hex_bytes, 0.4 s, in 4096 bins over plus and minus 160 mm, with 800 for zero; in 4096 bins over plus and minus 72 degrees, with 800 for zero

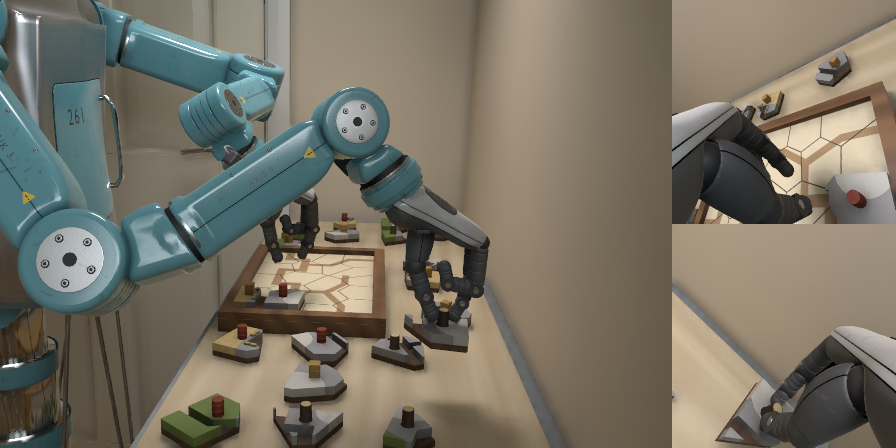R 120 261 680, 1 100 -1, 100 -1 -1, 2, tips 15 34 124, 16 58 126, 7 44 69. L -60 277 942, 1 100 -1, -88 0 -47, 12, tips 15 -28 125, 15 -66 125, 7 -44 73. Base. Camera 377, 0 24 97, 100 -2 0

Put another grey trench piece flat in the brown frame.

9D26F97FA7F87FF4AEFFF80080080080080080080080080044C5127F87FF804743E158017F18008008008007F4801808800800800
